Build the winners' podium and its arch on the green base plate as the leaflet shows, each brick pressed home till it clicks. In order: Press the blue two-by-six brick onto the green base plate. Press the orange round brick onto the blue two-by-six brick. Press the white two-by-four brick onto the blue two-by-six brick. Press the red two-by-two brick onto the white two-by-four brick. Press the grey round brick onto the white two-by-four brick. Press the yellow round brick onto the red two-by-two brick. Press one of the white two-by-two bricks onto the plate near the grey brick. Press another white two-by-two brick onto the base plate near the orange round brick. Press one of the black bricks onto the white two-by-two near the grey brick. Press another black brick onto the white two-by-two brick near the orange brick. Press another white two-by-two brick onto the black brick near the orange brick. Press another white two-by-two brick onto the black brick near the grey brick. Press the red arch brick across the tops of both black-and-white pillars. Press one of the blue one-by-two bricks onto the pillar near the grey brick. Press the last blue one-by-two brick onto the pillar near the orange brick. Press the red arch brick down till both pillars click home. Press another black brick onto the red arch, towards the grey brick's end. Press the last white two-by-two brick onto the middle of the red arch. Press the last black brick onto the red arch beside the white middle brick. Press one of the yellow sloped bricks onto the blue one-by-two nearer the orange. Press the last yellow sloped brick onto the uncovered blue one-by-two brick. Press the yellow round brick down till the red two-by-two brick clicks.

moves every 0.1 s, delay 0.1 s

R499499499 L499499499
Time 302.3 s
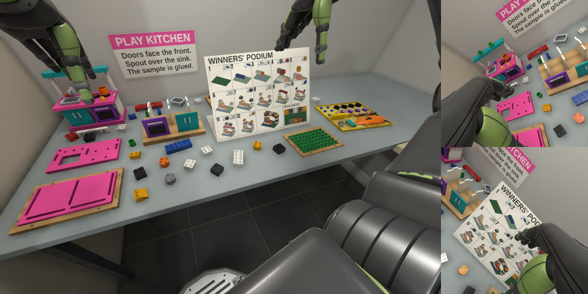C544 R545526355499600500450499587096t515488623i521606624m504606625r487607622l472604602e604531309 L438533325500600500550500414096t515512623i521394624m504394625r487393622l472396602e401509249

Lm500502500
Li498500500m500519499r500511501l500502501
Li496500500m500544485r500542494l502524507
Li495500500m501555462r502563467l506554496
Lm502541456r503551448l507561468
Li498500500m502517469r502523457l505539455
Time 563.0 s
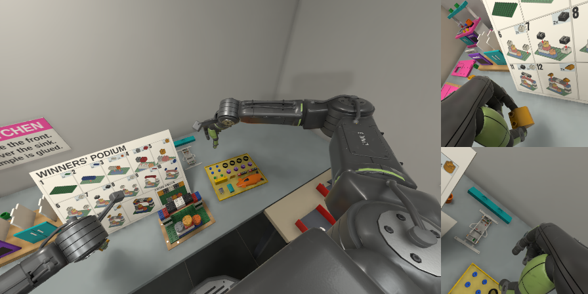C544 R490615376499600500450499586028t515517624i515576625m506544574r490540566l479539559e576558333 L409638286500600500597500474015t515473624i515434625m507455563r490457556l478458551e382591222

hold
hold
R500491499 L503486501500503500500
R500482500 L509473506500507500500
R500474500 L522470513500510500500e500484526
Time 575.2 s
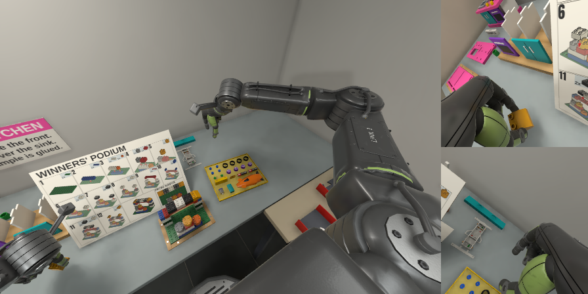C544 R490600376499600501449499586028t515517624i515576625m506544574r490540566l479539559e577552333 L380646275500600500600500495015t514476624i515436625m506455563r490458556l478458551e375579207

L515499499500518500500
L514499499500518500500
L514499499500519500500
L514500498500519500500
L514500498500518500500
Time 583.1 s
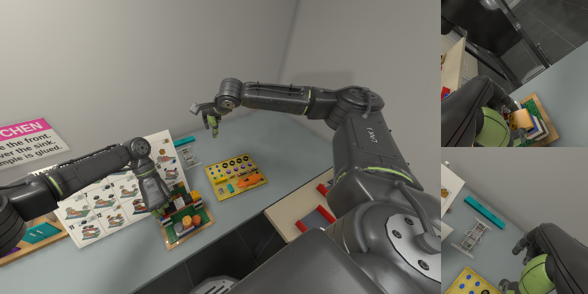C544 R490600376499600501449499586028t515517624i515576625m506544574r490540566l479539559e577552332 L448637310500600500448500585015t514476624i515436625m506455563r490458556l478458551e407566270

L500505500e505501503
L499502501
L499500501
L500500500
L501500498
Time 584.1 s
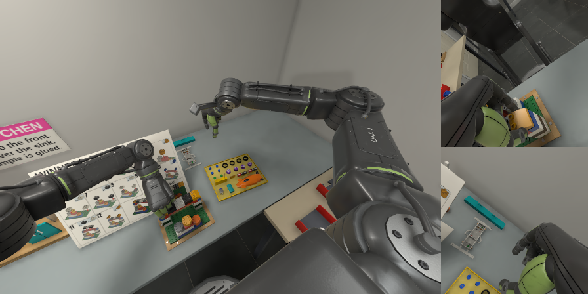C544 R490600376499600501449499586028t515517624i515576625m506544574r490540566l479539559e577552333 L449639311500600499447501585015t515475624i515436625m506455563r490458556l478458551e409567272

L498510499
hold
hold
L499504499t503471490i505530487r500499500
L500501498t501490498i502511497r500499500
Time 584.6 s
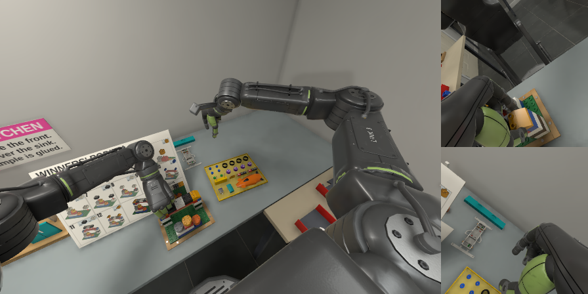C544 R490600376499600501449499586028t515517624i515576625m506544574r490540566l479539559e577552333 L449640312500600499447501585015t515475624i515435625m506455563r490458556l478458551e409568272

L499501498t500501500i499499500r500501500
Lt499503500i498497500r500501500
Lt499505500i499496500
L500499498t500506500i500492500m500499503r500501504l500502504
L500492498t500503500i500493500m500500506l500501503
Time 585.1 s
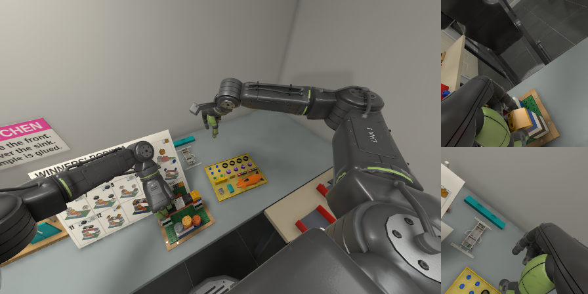C544 R490600376499600501449499586028t515517624i515576625m506544574r490540566l479539559e577552332 L449641311500600499447501585022t515479624i515431626m506455563r490458556l478458551e409568271

L500486499i500496500r500501507l501502505
L500483499t500499500m500500506
L502483498t500493501i500507500m500501506r500500506l501501505e500490502
L512487495t500488501i500513500e503492504
L524493492t500488500i500514500r500500502e506497504
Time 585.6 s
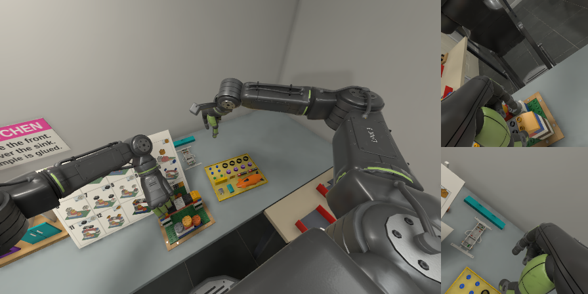C544 R490600376499600501449499586028t515517624i515576625m506544574r490540566l479539559e577552332 L450634311500600500447500585021t515478625i515429626m506456573r490460565l479461558e408565271

L532497490t500488500i500507500l500500501e510501506
L535499490501501500500t500495499i501506499e513501508
L533503490t500496500
L527505491t501497499i501506499
L517508494t501490497i502511497m500500498r500500498l500500498
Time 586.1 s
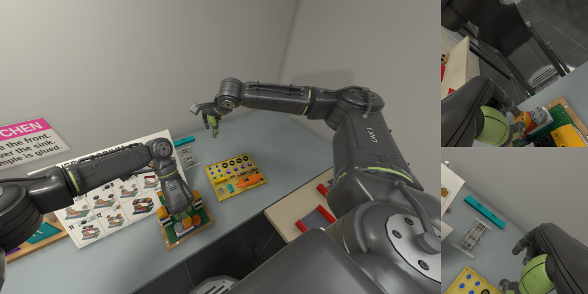C544 R490600376499600501450499586028t515517624i515576625m506544574r490540566l479539559e577552332 L467633306499600500448499585002t515465624i516442625m506457574r490459566l478461559e412564274

L508511497t500496499i500503499m499500500r500501500l501500500
L502511498t501491497i501507497m500500498r500500498l501500499
L500508498t500503502i499495502m500500501r500500501l500500501
L500506498i499495502l500500501
L499505499
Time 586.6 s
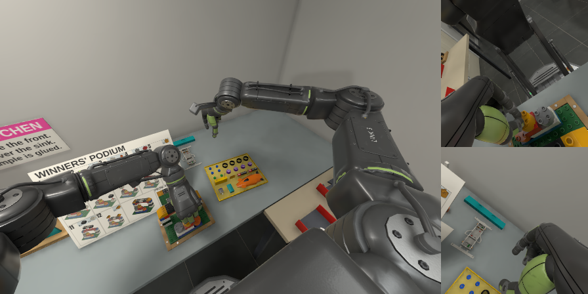C544 R490600376499600501449499586028t515517624i515576625m506544574r490540566l479539559e577552332 L471639305500600500448500585000t515461624i516446625m506456573r490460565l479461559e415568275

L499505500t500502500
L498506500
L497508501
L496510501
L496510501i500496501
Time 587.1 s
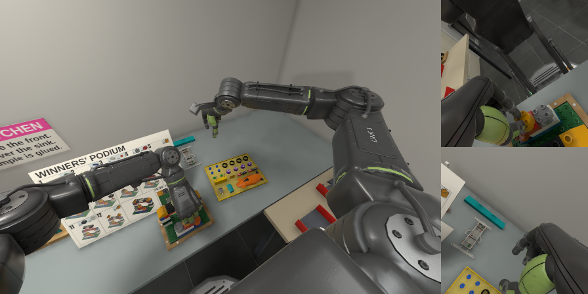C544 R490600376499600501449499586028t515517624i515576625m506544574r490540566l479539559e577552333 L471640306501600500448500585000t515464624i516445625m506456574r490460566l479461560e416569276

L496511501i499496501
Li499496501
Li499496502
Li499495502
hold
L497511500i499494502
L498509500
L499506499
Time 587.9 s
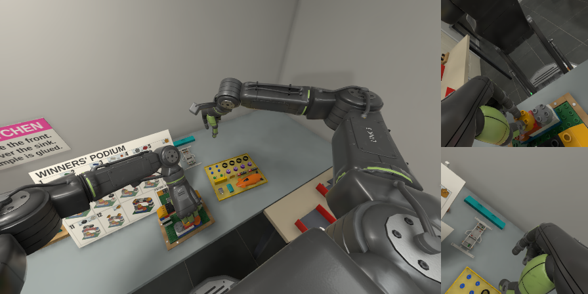C544 R490600376499600501449499586028t515517624i515576625m506544574r490540566l479539559e576552333 L470640307501600499448501585000t515464624i516444625m506456574r490460566l479461560e416570276

L500502498i499494501e501497501
L501498498
L501494498i499494501
L500490498
L499483497i500502500
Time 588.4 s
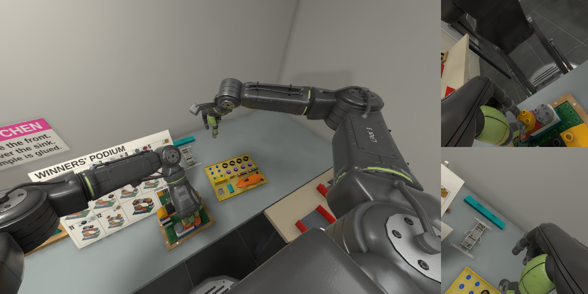C544 R490601376499600501449499586028t515517624i515576625m506544574r490540566l479539559e577552332 L471639306500600500448500585002t515464624i515439626m506456574r490460566l479461560e416568275

L500477498i501504499
L500471499
L498469498e496481500
L488474497
L475480497t500506500i499494500
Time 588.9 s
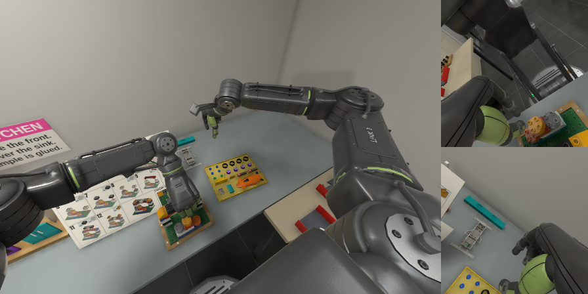C544 R490601376499600501449499586028t515517624i515576625m506544574r490540566l479539559e577553332 L470626306500600501448499585000t515464624i516442625m506456574r490460566l479461560e413562275

L463480495t500518500i499482500
L456476494t500529500i499471500e474485484
L454474493t500532500i500468500e474484482
L454474494i500479500e477486481
L454474495e480486482
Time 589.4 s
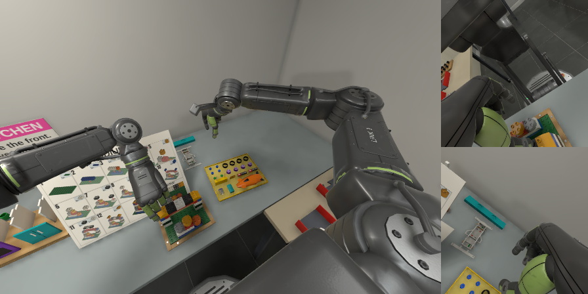C544 R490601376499600501449499586028t515517624i515576625m506544574r490540566l479539559e577553333 L449614304500600501447499585048t515496625i515409626m506456574r490460566l479461560e401554267

L453475494e482486482
L453474494e484488483
L453474494e486490483
L453474494e489486485
L453475494e492481485
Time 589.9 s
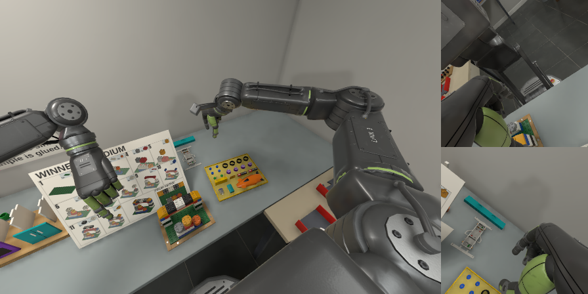C544 R490600376499600501449499586028t515517624i515576625m506544574r490540566l479539559e577552332 L423600301500600500447500585057t515502624i515404626m506456574r490460566l479461560e390546256

L454474494e496475488
L455474493e498477490
L461475488e497480488
L474479482e496479484
L504492479e495484484
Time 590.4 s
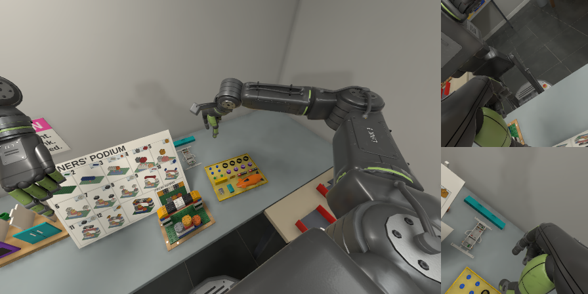C544 R490600376499600501449499586028t515517624i515576625m506544574r490540566l479539559e578552332 L399586297500600500447500585057t515502624i515404626m506456574r490460566l479461560e387535248

L533507479e495494488
L547514481e497500494
L549515483e499502500
L550516484
L550516484
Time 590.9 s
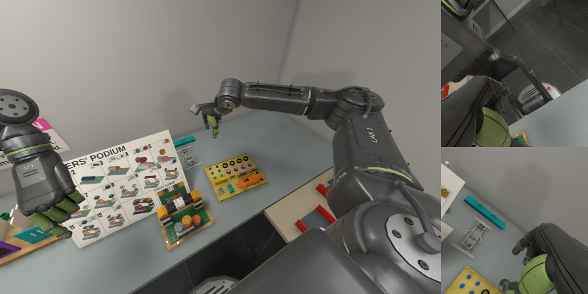C544 R490600376499600501449499586028t515517624i515576625m506544574r490540566l479539559e577552333 L418591287499600500448499585057t515502624i515404626m506456574r490460566l479461560e384530242

L549516483
L549516483
L548516484
L545515485
L536512487e510503515
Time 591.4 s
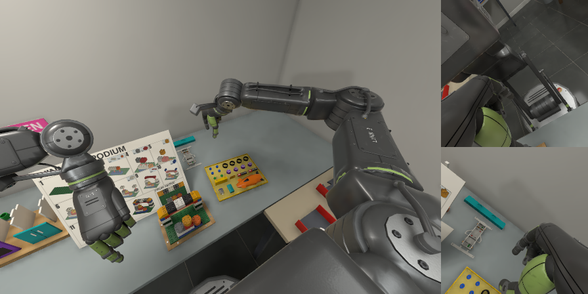C544 R490601376499600501449499586028t515517624i515576625m506544574r490540566l479539559e577552333 L445600279499600500448499585057t515502624i515404626m506456574r490460566l479461560e387533248

L525508490e510499512
L513504494e506500507
Le501502502
L500499499
hold
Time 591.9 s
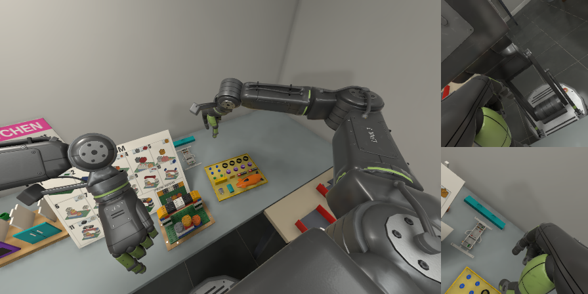C544 R490600376499600501449499586028t515517624i515576625m506544574r490540566l479539559e577552333 L454603276500600500448500585057t515502624i515404626m506456574r490460566l479461560e390533253

hold
hold
hold
hold
hold
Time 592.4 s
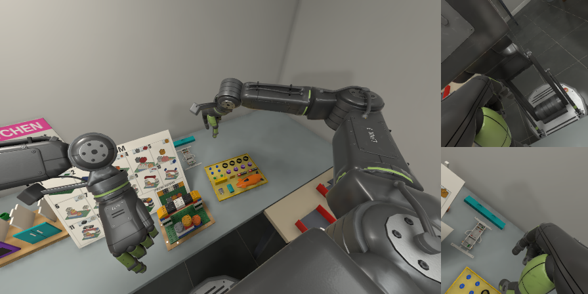C544 R490600376499600501449499586028t515517624i515576625m506544574r490540566l479539559e577552333 L454603276500600500448500585057t515502624i515404626m506456574r490460566l479461560e390533253

hold
hold
hold
hold
hold
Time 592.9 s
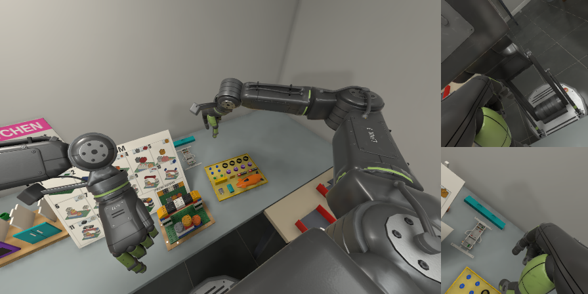C544 R490600376499600501449499586028t515517624i515576625m506544574r490540566l479539559e577552333 L454603276500600500448500585057t515502624i515404626m506456574r490460566l479461560e390533253

done
